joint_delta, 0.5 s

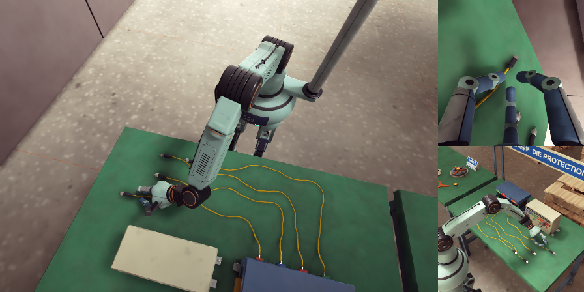R joints 5 58 77 99 -53 15, 633 -261 53, 20 -82 -54, -80 -45 39, 22, tips 0 -19 147, 16 9 146, -17 10 147. Torso joints 305. Base. Camera 755 68 867, -46 -16 -87, -39 92 4

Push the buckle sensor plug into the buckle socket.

R538523472470533488501t500500500i500500500m500500500
